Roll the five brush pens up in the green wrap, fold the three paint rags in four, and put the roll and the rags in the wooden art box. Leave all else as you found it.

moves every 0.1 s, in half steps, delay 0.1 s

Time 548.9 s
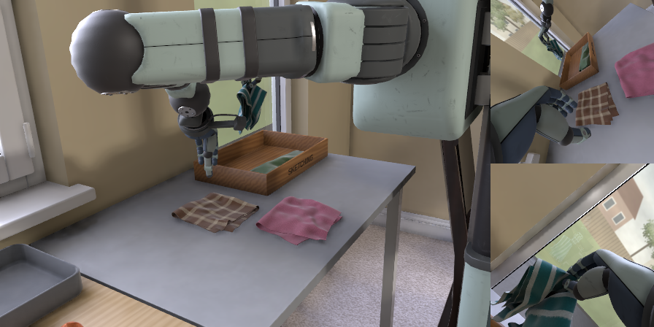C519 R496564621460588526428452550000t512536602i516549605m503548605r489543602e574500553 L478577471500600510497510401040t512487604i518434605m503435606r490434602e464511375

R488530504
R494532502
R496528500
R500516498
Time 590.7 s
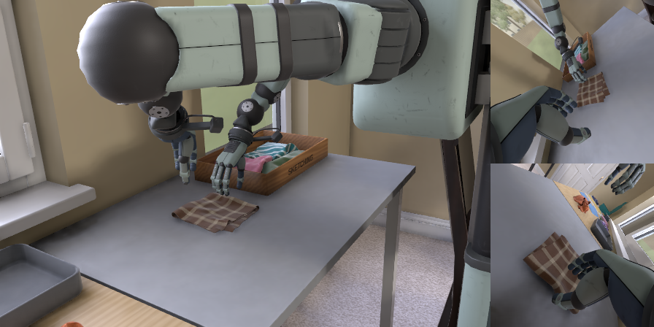C519 R487609515496600494444493418047t512509605i518569605m503570605r490569602e537508528 L470572449500600510497510401040t512487604i518434605m503435606r490434602e474509353

R504518500
R504516500
R504516498
R502514500
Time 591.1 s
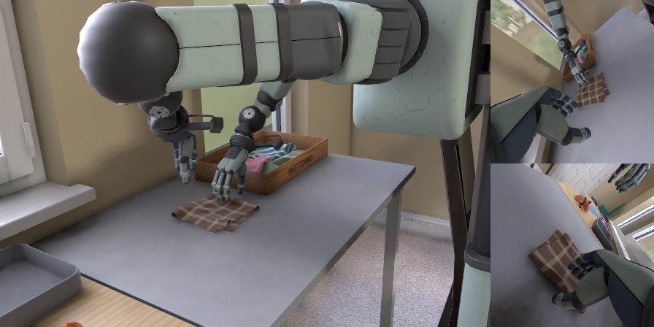C519 R487613515494600493444491418047t512509605i518569605m503570605r490569602e538513529 L470572449500600510497510401040t512487604i518434605m503435606r490434602e474509353

R502512500
R502508500
R502502500
hold
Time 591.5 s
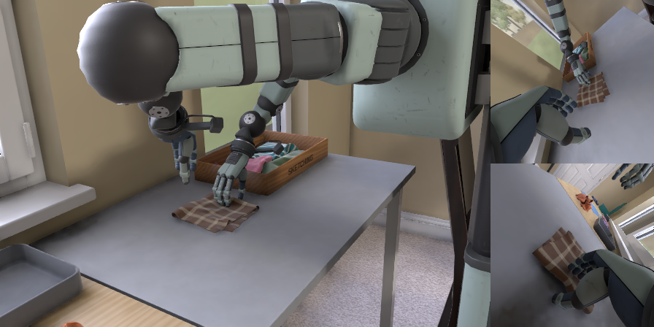C519 R487616515494600493444491418047t512509605i518569605m503570605r490569602e538516529 L470572449500600510497510401040t512487604i518434605m503435606r490434602e474509353

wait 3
R502500500
R502502500
R502504500
R502506500
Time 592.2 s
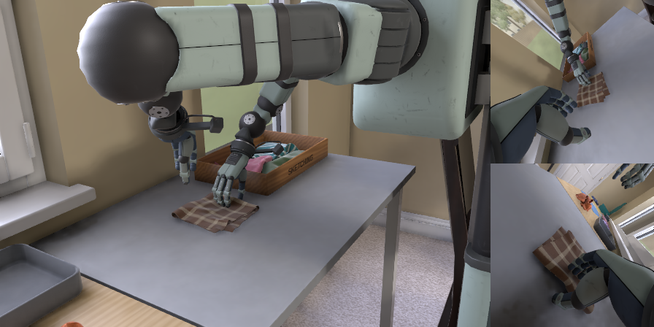C519 R487617515494600493444491418048t513509605i518569605m503570605r490569602e538516528 L470572449500600510497510401040t512487604i518434605m503435606r490434602e474509353

hold
hold
R504506500498500500500
hold
hold
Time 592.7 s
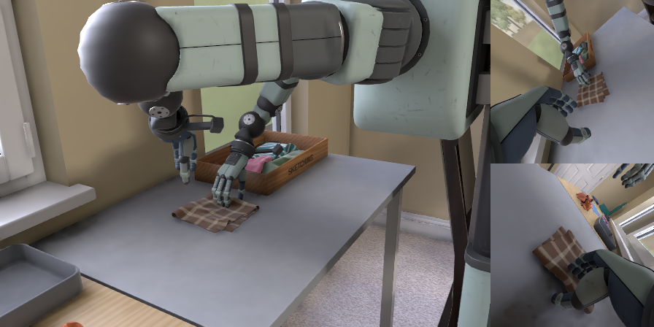C519 R487617515494600493444492418048t513509605i518569605m503570605r490569602e538516528 L470572449500600510497510401040t512487604i518434605m503435606r490434602e474509353

hold
R504506498t499502500i500499500m500499500r500498500
R504504498t500506500i500496500m500498500r500494500
R502504498t500512499i500493500m500496499
R502504496t501520497i500490499m500494499
R502504494t501518497i500491499m500494499r500497500
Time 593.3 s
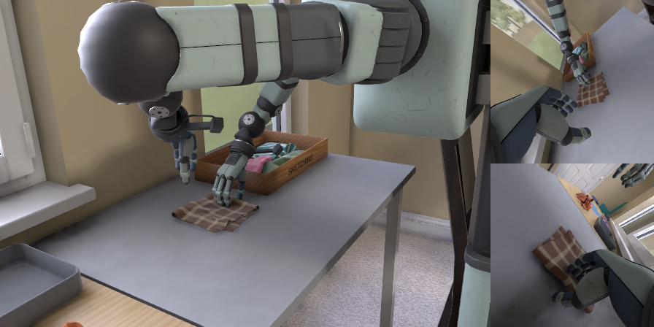C519 R487617515495600494443492418039t513514604i518564605m503567605r490564602e538516528 L470572449500600510497510401040t512487604i518434605m503435606r490434602e474509353

Rt500496501i500502501m500499501r500501500
R502502496t499491502i500504501m500500501r500501500
R502502498t499490502r500501500
R502504500i500501500m500498500r500498500
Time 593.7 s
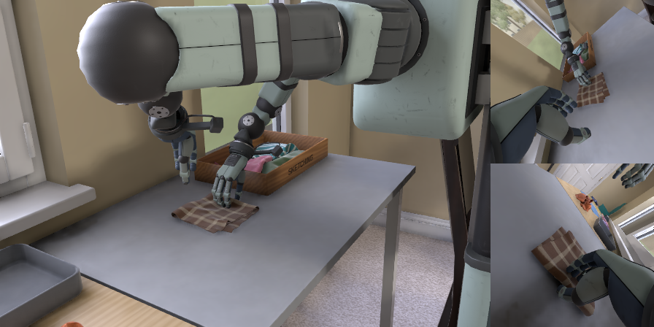C519 R487617514494600493444491418029t513522604i518562605m503564605r490564602e538517528 L470572449500600510497510401040t512487604i518434605m503435606r490434602e474509353

R502506500498500500500t499493501
Rt499497501i500497500m500497500r500497500
R504506500t499502500m500499500r500495500
Rt500508499i500494499m500498499r500495500
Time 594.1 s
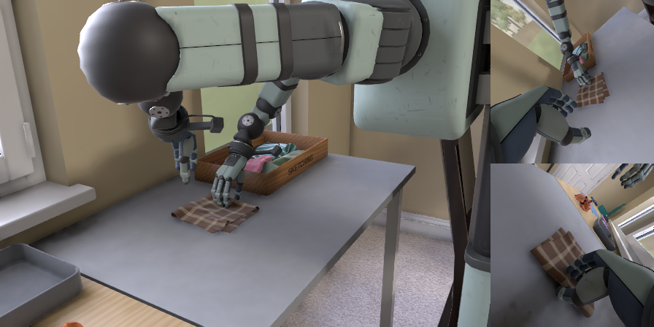C519 R486617514494600492444490418029t513520604i518562605m503562605r490562602e538517528 L470572449500600510497510401040t512487604i518434605m503435606r490434602e474509353

R502506498t501516496i500491498m500496499r500496500
R502504496498500502500t502522493i499488497m500494498r500497500
Rt502518494i499490498m500494499r500497500
R502502500t501511496i500492498m500495499r500497500
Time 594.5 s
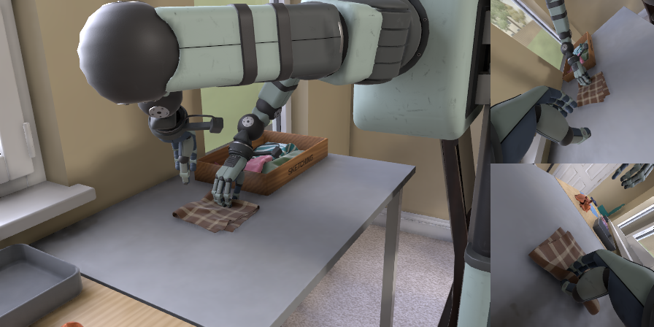C519 R486617513494599492444489418006t514536600i517552604m503557604r490556602e538518528 L470572449500600510497510401040t512487604i518434605m503435606r490434602e474509353

R502502498t500506499r500497500
R502504498498500500500t500506498i500492498m500496499r500496500
R502504498t500505499i500493498m500497500
R502504498498500502500t500507498i500492498m500496500r500497500
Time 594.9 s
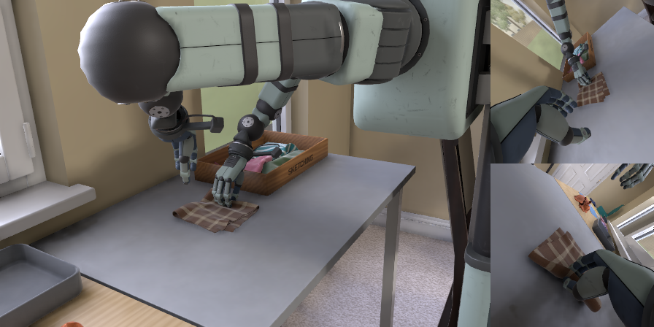C519 R486617513493599490444488418002t515538600i518552604m503553603r490553602e538518528 L470572449500600510497510401040t512487604i518434605m503435606r490434602e474509353

hold
R502504498t500510495i499491497m500496499r500498500
Rt500511495i499491497r500498500
R502506496498500500500t501512495i499490497m500496499r500498500
Rt501513495i500489497m500496499
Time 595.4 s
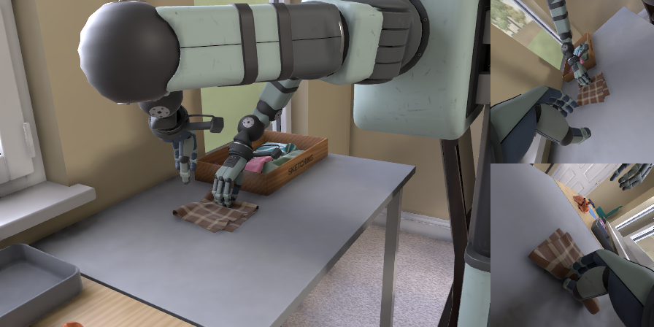C519 R485617512492599490444487418001t514537601i517551604m503552604r490550602e538519528 L470572449500600510497510401040t512487604i518434605m503435606r490434602e474509353

R502504498498500500500t501513494i500489496m500496499
R502504498t501514494i500488496m500495499r500498500
R502504498498500502500t501514493
R502504498
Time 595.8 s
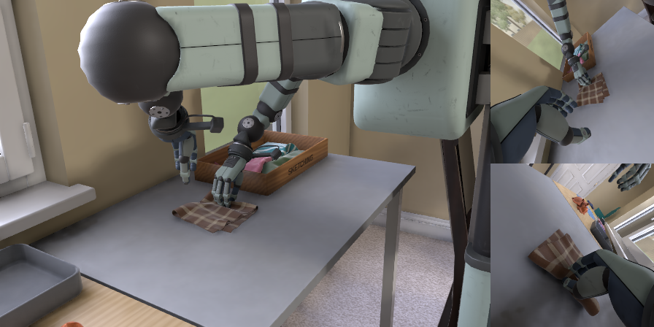C519 R485617512491599488444485418001t514537602i517551605m503551604r490549602e538520529 L470572449500600510497510401040t512487604i518434605m503435606r490434602e474509353

Rt501515493i499487495m501495498r500498500
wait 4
R504506500
hold
hold
R502496500
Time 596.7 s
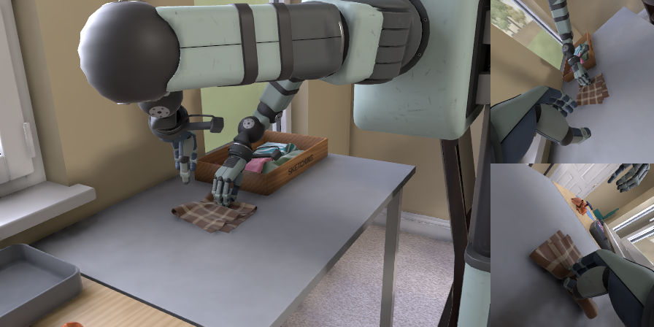C519 R485617511490599487444484418000t514537602i517551605m504550604r490546603e539520529 L470572449500600510497510401040t512487604i518434605m503435606r490434602e474509353

R502490498
R500482496
R500472496
R502466494500502500500t501515493
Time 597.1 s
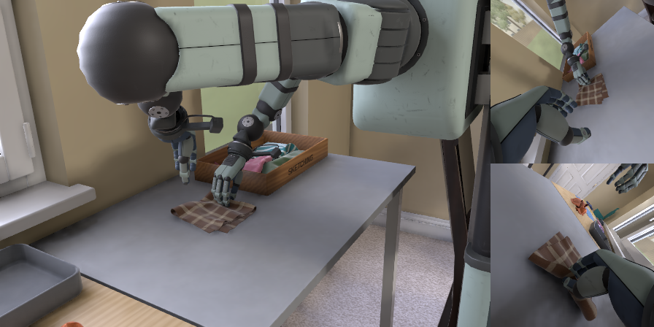C519 R484615511491599487444484418000t514538602i516551605m504549604r490546603e538518529 L469572449500600510497510401040t512487604i518434605m503435606r490434602e474509353

R500464494
R498462494500500498500
R498462496500500498500
R498462496m500495498
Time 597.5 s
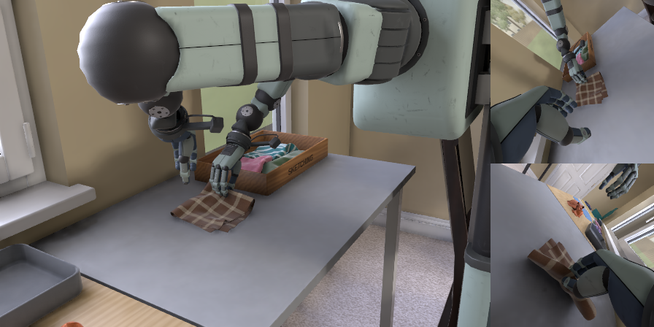C519 R484608510491599488444485419000t514538602i516551605m504549604r490546603e537510528 L470572449500600510497510401040t512487604i518434605m503435606r490434602e474509353

R500464494
R500468494
R500474496500502500500
R500480498
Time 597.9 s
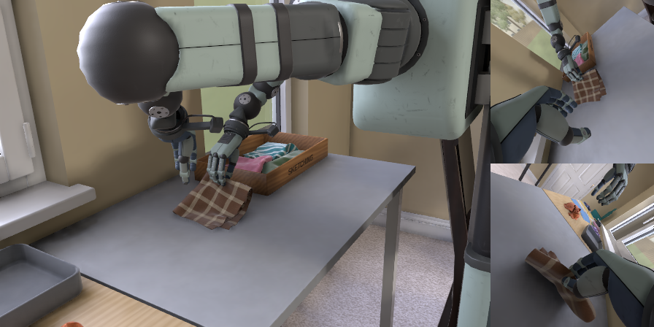C519 R483601509492599488443485419000t514538602i516551605m504549604r490546603e537503527 L470572449500600510497510401040t512487604i518434605m503435606r490434602e474509353

R502486498
R502492500
hold
hold
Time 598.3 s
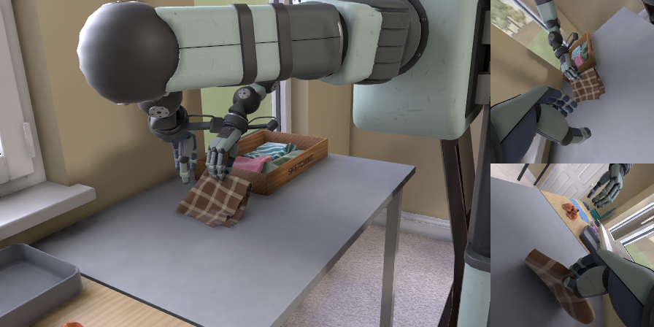C519 R483598508492599488443485419000t514538602i516551605m504549604r490546603e537500526 L470572449500600510497510401040t512487604i518434605m503435606r490434602e474509353

hold
R498486494
R494474488498502500500
R492462484
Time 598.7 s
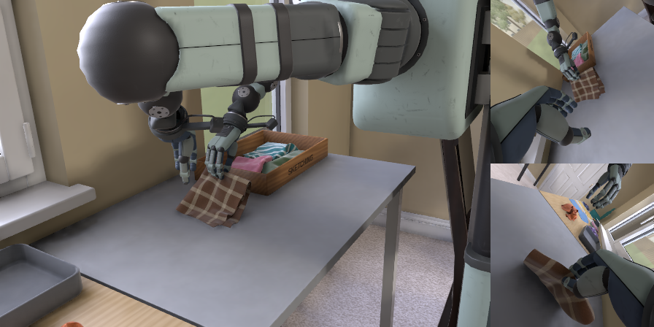C519 R482596508491599488443485419000t514538602i516551605m504549604r490546603e537499526 L470572449500600510497510401040t512487604i518434605m503435606r490434602e474509353

R492454484498504502500
R492448484498506502500
R494446488498506502500
R496444494498506502500
